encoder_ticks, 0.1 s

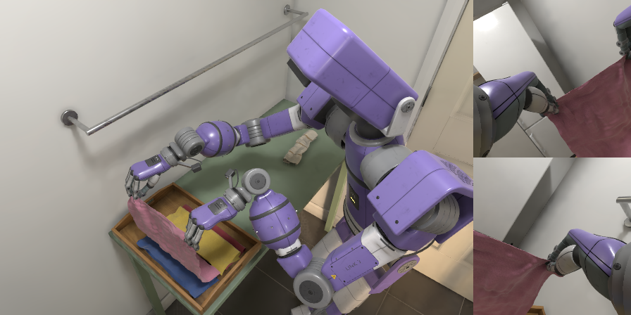R joints 55 37 -26 101 33 -48 17, 637 -180 258, 51 16 -84, 81 25 54, 0, tips 14 44 124, 22 52 126, 4 50 127, -13 47 122. L joints 52 0 -52 114 -41 -104 56, 506 5 258, 52 15 -84, -77 -35 -53, 0, tips 16 -42 126, 23 -53 126, 5 -48 126, -13 -47 122. Torso joints 483. Base. Camera 501 494 972, -18 -72 -68, -97 26 -2
2672,2467,1754,3200,2428,1502,2237,0,14,44,124,22,52,126,4,50,127,-13,47,122,2634,2050,1453,3349,1581,861,2689,0,16,-42,126,23,-53,126,5,-48,126,-13,-47,122,483,0,0,2048

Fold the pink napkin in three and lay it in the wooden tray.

2694,2451,1733,3162,2439,1495,2220,0,17,57,118,20,41,122,5,43,123,-13,47,122,2628,2056,1475,3333,1606,883,2696,0,17,-62,119,20,-40,122,5,-43,123,-13,-47,122,483,0,0,2048
